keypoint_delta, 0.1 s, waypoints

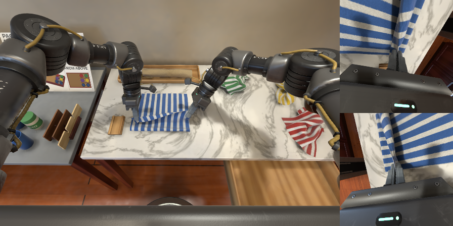R 85 585 411, -47 83 -30, 0 34 94, 2. L -153 589 399, 0 94 -33, 1 -33 -94, 3. Base. Head 0 54. Camera 1458, 0 81 58, 100 0 0

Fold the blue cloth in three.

R499513516502501501503499492 L499514515500495490500499498 B501500500 E501500
